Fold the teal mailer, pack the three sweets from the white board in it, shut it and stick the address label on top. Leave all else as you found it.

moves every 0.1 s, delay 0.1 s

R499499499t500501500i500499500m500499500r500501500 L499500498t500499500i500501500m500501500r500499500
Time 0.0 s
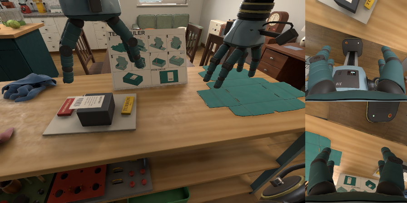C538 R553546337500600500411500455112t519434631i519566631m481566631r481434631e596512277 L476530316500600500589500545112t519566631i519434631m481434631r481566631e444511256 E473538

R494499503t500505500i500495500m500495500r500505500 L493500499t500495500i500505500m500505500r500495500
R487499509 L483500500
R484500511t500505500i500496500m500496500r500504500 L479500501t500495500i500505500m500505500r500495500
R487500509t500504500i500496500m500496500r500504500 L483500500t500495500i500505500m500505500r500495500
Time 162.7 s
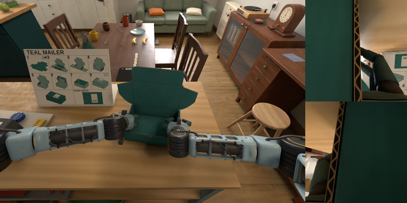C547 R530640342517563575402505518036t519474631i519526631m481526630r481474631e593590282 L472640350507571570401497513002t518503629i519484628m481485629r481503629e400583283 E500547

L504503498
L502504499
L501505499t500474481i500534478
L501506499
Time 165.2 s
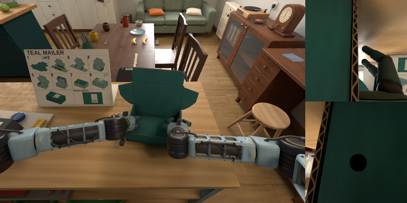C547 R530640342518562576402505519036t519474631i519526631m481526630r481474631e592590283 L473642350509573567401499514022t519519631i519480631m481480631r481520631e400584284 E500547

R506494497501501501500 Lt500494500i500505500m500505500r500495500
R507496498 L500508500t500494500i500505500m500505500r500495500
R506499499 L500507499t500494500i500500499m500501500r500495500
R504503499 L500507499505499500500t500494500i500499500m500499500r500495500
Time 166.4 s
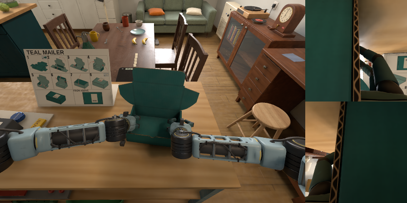C547 R532640341517564575402503520036t519474631i519526631m481526630r481474631e595589281 L474641349508572569401497514003t519505631i519485630m481485631r481505630e401583284 E500547

L505498498i500542468m500543467r500461464
L505499498502499500500m500542468
L505501498t500469477
L505503498
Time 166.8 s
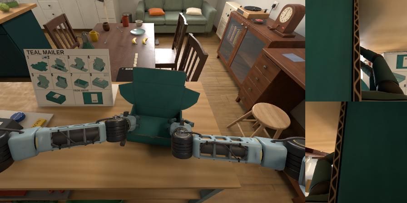C547 R532640341517564575402503519036t519474631i519526631m481526630r481474631e596589281 L474641349507571570401497513002t519504631i519486630m481486630r481504630e401583284 E500547

L505504498
L504505498
L503506499
L502507499
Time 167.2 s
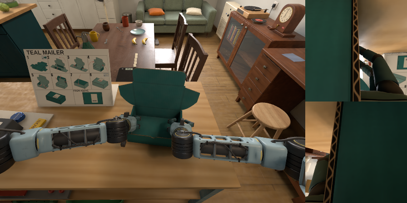C547 R532640341517564575402503519036t519474631i519526631m481526630r481474631e595589281 L474642349507571570401497513002t519504631i519486630m481486630r481504630e401584284 E500547

L502508499
L502508499t500475483i500534478m500534478r500468475
L502509499t500491496i500513495m500513495r500488494
Lt500501500i500499500m500499500r500501500
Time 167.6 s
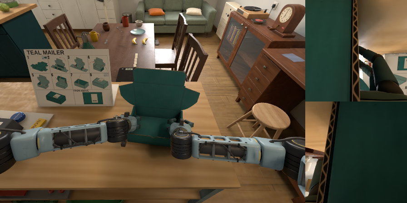C547 R532641341518563576402504520036t519474631i519526631m481526630r481474631e595590281 L475642349508572569401498513002t519504631i519486630m481486630r481504630e402584285 E500547

R502503500 L501510499t500503500i500497500m500497500r500503500
L501510499t500505500i500495500m500495500r500505500
L501510499504499501500t500519499i500485500m500485500r500517500
Lt500519499i500483500r500518500
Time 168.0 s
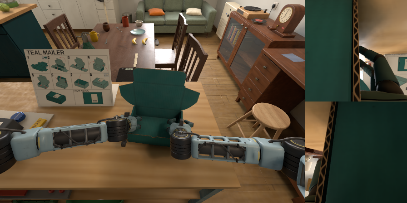C547 R532641342518563576402504521036t519474631i519526631m481526630r481474631e594590282 L475642349508573568401498514017t519512631i519479631m481479631r481511631e402584285 E500547

Lt500512499i500492500m500493500r500512500
L501510500t500503500i500502500m500502500
Li500508500m500506500
L501510500507499500500
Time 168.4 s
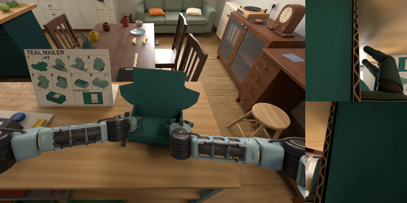C547 R532641342519563576402504521036t519474631i519526631m481526630r481474631e594590282 L475642349508573568401498514036t519524631i519472631m481473631r481523631e402584285 E500547

L500510500t500499500
hold
hold
L499511500506498501500
hold
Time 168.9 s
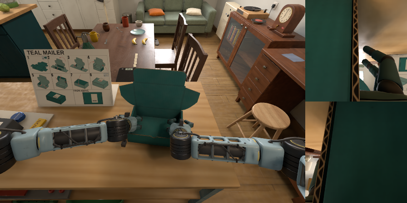C547 R532641342518562576402504521036t519474631i519526631m481526630r481474631e594590282 L475642349508573568401498514030t519523631i519477631m481477631r481523631e402584285 E500547

hold
L499510501
Lt500496500i500504500m500504500r500496500
R501499501501499500500
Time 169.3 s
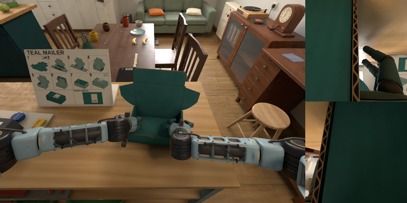C547 R532641342518562576402504521036t519474631i519526631m481526630r481474631e594590282 L475643349508573567401498514030t519523631i519477631m481477631r481523631e402584285 E500547

R501496500501498500500 L499509501t500496500
R501494500 Lt500496500i500504500m500504500r500496500
R502494500 Lt500496500i500504500m500504500r500496500
R504494499501499500500 L499508501506498500500t500496500
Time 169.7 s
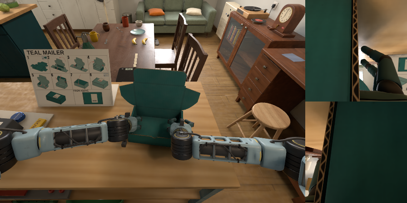C547 R532640342517562577402504519036t519474631i519526631m481526630r481474631e595590281 L475642349507573568401498513020t519518631i519482631m481482631r481519631e402584285 E500547

R505496499 L499508501t500496500i500499500m500504500r500496500
R505499499 Lt500496500m500501500r500496500
R503503500 L499507501t500496500m500499500
R501506500 L500506501t500496500r500496500
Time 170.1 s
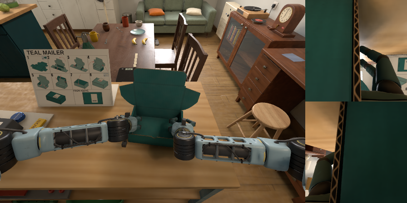C547 R534639341517561577402504519036t519474631i519526631m481526630r481474631e596589281 L475642349507573568401498513015t519513631i519482631m481483631r481514631e402584285 E500547

R500507500 L500504501t500496500r500496500
R500507500 L500501501t500496500
R501507500 L500498501t500496500r500496500
Re499499502 L501495501504498501500t500496500r500496500
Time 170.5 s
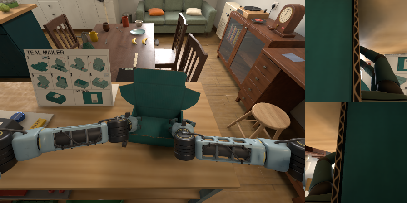C547 R534640341517562577402503519036t519474631i519526631m481526630r481474631e597589280 L475642349507572569401498512011t519508631i519481631m481482631r481510631e402584285 E500547

L501494500t500497500
L502494500503497503500t500499500r500496500
R501505501 L502496500502496504500t500495498i500508498m500509497r500493497
L502498500502495504500t500483490i500527488m500528487r500476486
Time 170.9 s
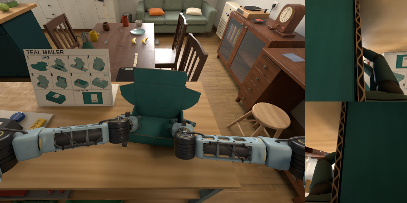C547 R534640341516564575402503518036t519474631i519526631m481526630r481474631e597588281 L475640349505571570401496510009t519506631i519481631m481481631r481506631e403584285 E500547

L502500500501495504500t500473481i500541474m500541473r500464471
L501502500t500471477i500542469m500543467r500462464
L501504500t500472478r500462465
L501505500t500472479m500542468
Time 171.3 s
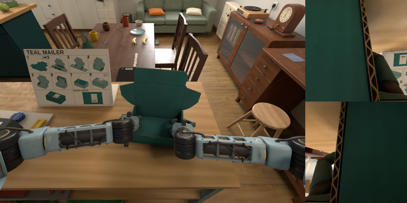C547 R534640341516564575402503518036t519474631i519526631m481526630r481474631e597588281 L475640349500571571401493507002t519504630i519485630m481485630r481504629e405585286 E500547

L501506500
L500506500i500540470
L500508500
L500509500
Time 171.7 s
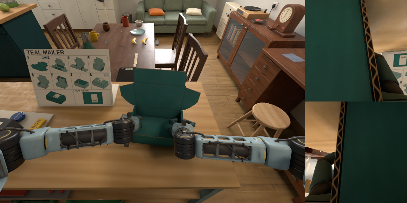C547 R534640341516564575402503518036t519474631i519526631m481526630r481474631e597588281 L475641349499571571400493507002t519504630i519485630m481485630r481504629e405586287 E500547

L500510500501499502500t500478485i500533480m500534479r500469476
L500511500t500492496i500512495m500513495r500488494
Lt500501500i500499500m500499500r500501500
L500512500502499501500t500503500i500497500m500497500r500503500
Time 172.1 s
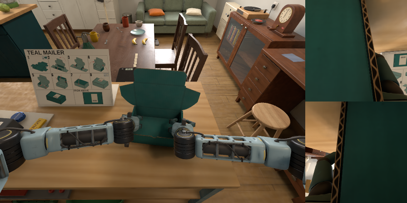C547 R534640342516564575402503518036t519474631i519526631m481526630r481474631e597588282 L475641350499571571401492506004t519505630i519484630m481484630r481505630e406586287 E500547

Lt500504500i500495500m500495500r500504500
Lt500517500i500486500m500486500r500517500
L499510501t500520500i500488501m500488501r500520500
Lt500513501i500494501m500495501r500513501
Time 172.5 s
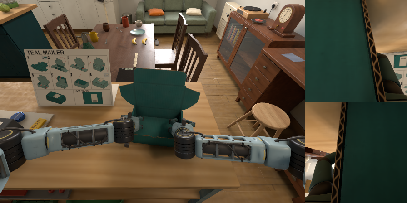C547 R533640341516564575402503518036t519474631i519526631m481526630r481474631e596588282 L475642349499572569401492506023t519515630i519476630m481476630r481514630e406586287 E500547

L499510501t500504501i500502501m500503501
L499510501506499500500i500505500
Lt500499500i500504500r500499500
Lt500499500
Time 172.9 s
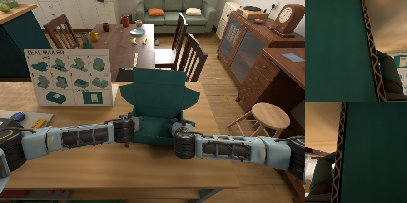C547 R533640341516564575402503518036t519474631i519526631m481526630r481474631e596588282 L475642349499572569400492506032t519524631i519476631m481476631r481524631e406586287 E500547

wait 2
L499510501
L499512501
hold
Rt500505500i500496500m500496501r500505500 L499513501t500495500i500504500m500506500r500495500
R501504501503500499500 L499511501
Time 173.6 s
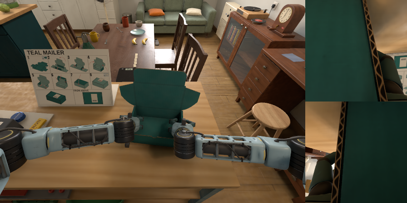C547 R533640342516564575402503518036t519474631i519526631m481526631r481474631e596588282 L475643349499573569400492506030t519523631i519477631m481477631r481523631e406586287 E500547

R501503501502500499500t500505500i500496500m500496500 L499509501506500500500t500495500i500504500
R502501501501500499500t500505500i500496500m500495500r500504500 L500503501507501499500t500498499i500501500m500502499r500499500
R502498500500500499500t500504500i500496500m500495500r500504500 L500497500507502498500t500493497i500510497m500511496r500490497e494498497
R502496499499500500500i500496500r500504500 L501491499507503497500t500499500i500502500m500501500r500498500
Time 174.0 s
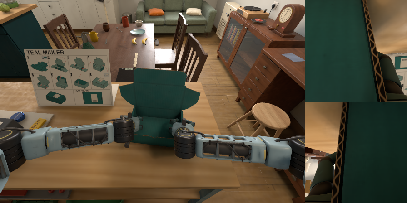C547 R534640341516565575402504518023t519482631i519521631m481520631r481480631e597588281 L476642349501573569401494508018t519516630i519482630m481484630r481517631e405586286 E500547

R501494498498500500500t500504499i500496499m500495499r500505499 L501487498506503497500t500495498i500508497m500509497r500492497
R501494497498500501500t500514494i500480492m500480491r500520492 L502487497504503496500t500487495i500520491m500521490r500480491
R500495497499499501500t500505500i500496500m500495500r500504500 L501490497t500475486i500535478m500536476r500465477
R501497498500498501500i500504501m500503501r500501501 L500494498501502497500t500474484i500537473m500539469r500462471
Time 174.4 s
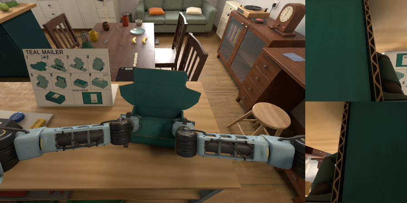C547 R534638340516566573402504518006t519490629i519512629m481512629r481490629e598587280 L476639347505570571401497511003t519510628i519490628m481490629r481510628e403584285 E500547

R501499499500498502500t500503499i500493498m500491497r500508497 L499497499501502497500
R500500500500497502500t500516491i500473485m500472484r500526485 Li500535473
R499500501500496502500t500526482i500459470m500459469r500538470 L499500498500501498500
R497500504500494501500i500462471m500461469r500537470 L497500495500498498500
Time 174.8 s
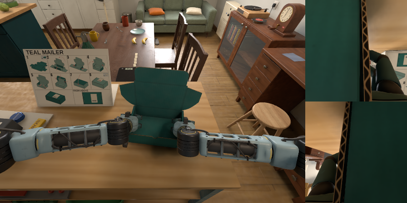C547 R534638340512567573401502515003t519492628i519511629m481510629r481491629e599586279 L476638347508569572401499512002t519509628i519491628m481490629r481509628e401583284 E500547

R496500507500492501500 L495499493500494499500
R495499509500491500500t500523485r500537470 L493499491500492499500
R494499510500490500500 L493499491500491500500
R496499508 L495500492501493500500
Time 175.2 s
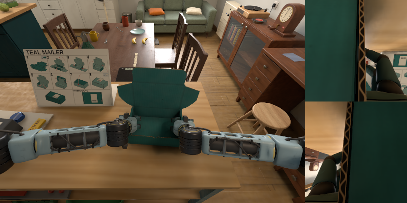C547 R532638343505567574400501506003t519492628i519511629m481510629r481491628e600585279 L474638345504570572400500506002t519509628i519491628m481490629r481509628e401584283 E500547

L497500495501495500500
R499500501500498500500
hold
hold
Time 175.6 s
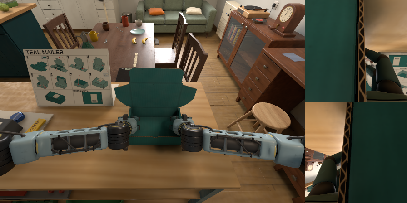C547 R532638344503567574400501502003t519492628i519511629m481510629r481491628e601584279 L474638344501569572400500501002t519509628i519491628m481490629r481509628e401585283 E500547

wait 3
R501500498 L500499498
hold
hold
Lt500477486m500539468
L499500499
hold
hold
B500502500
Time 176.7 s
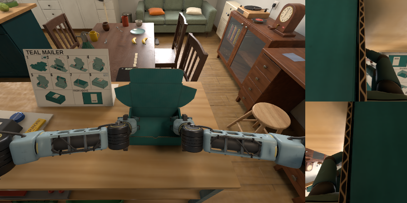C547 R532638344502567574400501502003t519492628i519511629m481510629r481491628e601584279 L474638344501569572400500501002t519509628i519491628m481490629r481509628e401585283 E500547

B500509500
B500520500
B501532500
Rt500522486i500462471r500537469 B501542501
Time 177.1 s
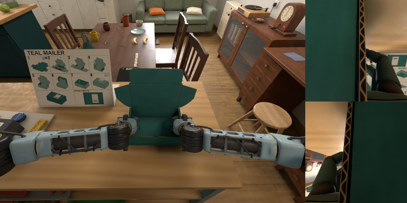C547 R531638344502567574400501502003t519492628i519511629m481510629r481491628e599584279 L473638344500569572400499501002t519509628i519491628m481490629r481509628e399585283 E500547

B501551501
B500558501
B501564501
B501567502
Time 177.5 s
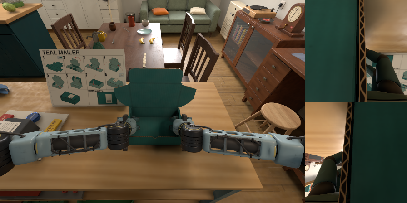C547 R531638344502567574400501502003t519492628i519511629m481510629r481491628e597584279 L473638344501569572400500501002t519509628i519491628m481490629r481509628e397585283 E500547

B501569502
B500569501
B501568501
B501564501
